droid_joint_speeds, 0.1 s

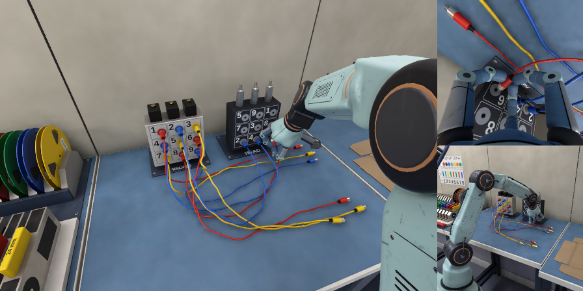R joints 21 12 96 24 37 -141, 559 -164 39, 46 1 -89, -23 97 -11, 9, tips 0 -15 134, 9 8 131, -5 9 131. Torso joints 107. Base. Head -18 38. Camera 76 184 488, 75 -24 -62, -31 -95 0

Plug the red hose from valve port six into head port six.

[-0.02, 0.06, -0.08, 0.00, -0.01, -0.01, 1.00, 0.000, 0.000, 0.000, 0.000, 0.000, 0.000, 0.000, 0.000, 0.000, 0.000, 0.000, 0.000, 0.00, 0.00, 0.00]
